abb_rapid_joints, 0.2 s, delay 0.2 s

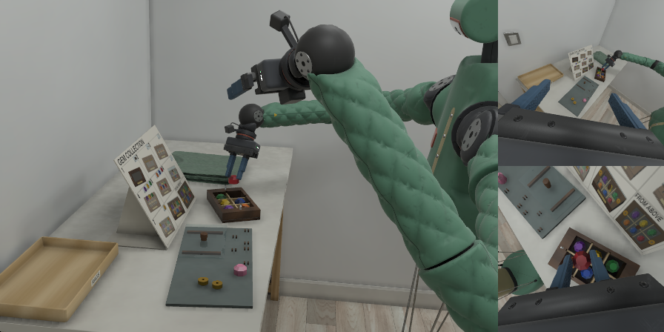R joints 54 66 -59 112 -91 65 -27, 730 -325 133, 21 46 -86, 91 -41 0, 33. L joints 20 69 26 120 -62 78 -16, 572 468 568, 50 -76 -41, -83 -56 2, 110. Torso joints 684. Base. Camera 477 1511 758, 10 -95 -30, -99 -12 3
T_ROB_R: MoveAbsJ [53.9,66.1,-58.9,111.7,-90.7,65.1,-27.1], vmax, fine, tool0;
T_ROB_R: g_MoveTo 32.8;
T_ROB_L: MoveAbsJ [19.8,68.8,25.8,119.5,-61.8,77.8,-15.9], vmax, fine, tool0;
T_ROB_L: g_MoveTo 110.0;
Set_torso [683.5];
Set_base [0.0,0.0,0.0];

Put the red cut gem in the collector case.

T_ROB_R: MoveAbsJ [51.2,69.8,-57.7,106.6,-84.9,64.9,-39.7], vmax, fine, tool0;
T_ROB_R: g_MoveTo 22.9;
T_ROB_L: MoveAbsJ [19.8,68.9,25.6,119.5,-61.8,77.7,-15.9], vmax, fine, tool0;
Set_base [0.1,0.0,0.0];
